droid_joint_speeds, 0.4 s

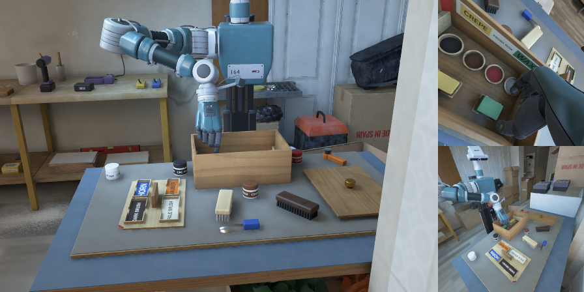R joints 106 45 -116 121 -110 64 -106, 465 -86 98, -25 -3 -97, 96 13 -25, 37, tips 15 11 124, 15 82 125, 6 44 69, -10 41 60, -22 40 54. Torso joints 712. Base. Camera 1640 -23 557, -93 -4 -36, -3 100 -2

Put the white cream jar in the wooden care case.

[0.36, 0.47, -0.01, -0.01, 0.14, 0.12, -0.64, 0.60, 0.000, 0.000, 0.000, 0.000, 0.000, 0.000, 0.000, -0.001, 0.008, 0.001, -0.001, 0.008, 0.002, -0.002, 0.011, -0.002, 0.000, 0.000, 0.000]
